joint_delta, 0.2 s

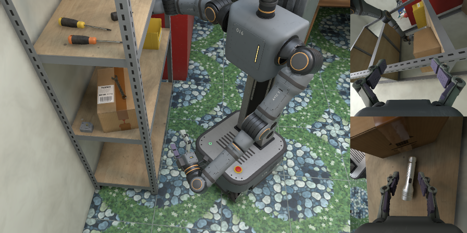R joints 0 72 53 101 -84 98, 383 -622 704, 19 38 -90, 69 -71 -16, 50. L joints 31 -2 34 92 -107 -42, 472 -22 713, -27 -95 18, 28 -26 -93, 106. Torso joints 550. Camera 940 591 1812, -38 -50 -78, -78 63 -2

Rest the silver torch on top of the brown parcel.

R464496501489526519500 L501500498500500499500
